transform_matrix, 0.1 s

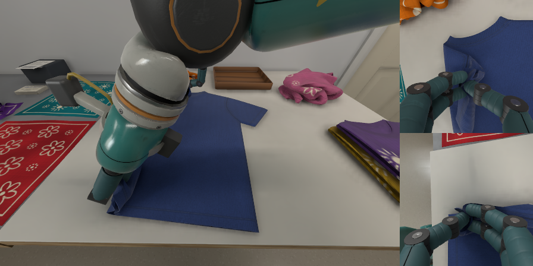R 309 129 853, 0 54 -84, 99 -9 -6, 0, tips 0 -5 142, 12 7 145, -12 7 144. L 611 44 872, 36 31 -88, -31 -85 -43, 0, tips 0 5 142, 12 -7 145, -12 -6 144. Base. Head 0 42. Camera 192 0 1049, 74 0 -67, 0 -100 0
right matrix: 0.109 0.994 -0.003 0.309 0.837 -0.090 0.540 0.129 0.536 -0.061 -0.842 0.853; gripper: 0.000; thumb: 0.000 -0.005 0.142; index: 0.012 0.007 0.145; middle: -0.012 0.007 0.144
left matrix: 0.881 -0.311 0.357 0.611 -0.426 -0.849 0.313 0.044 0.205 -0.428 -0.880 0.872; gripper: 0.000; thumb: 0.000 0.005 0.142; index: 0.012 -0.007 0.145; middle: -0.012 -0.006 0.144
base: 0.000 0.000 0.000
head: -0.002 0.733

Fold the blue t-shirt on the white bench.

right matrix: 0.112 0.994 -0.005 0.308 0.817 -0.089 0.569 0.126 0.565 -0.068 -0.822 0.847; thumb: 0.000 0.013 0.131; index: 0.012 -0.009 0.136; middle: -0.012 -0.008 0.137
left matrix: 0.862 -0.349 0.366 0.610 -0.472 -0.817 0.332 0.035 0.183 -0.459 -0.870 0.860; thumb: 0.000 -0.014 0.130; index: 0.012 0.011 0.136; middle: -0.012 0.009 0.137
head: -0.004 0.734
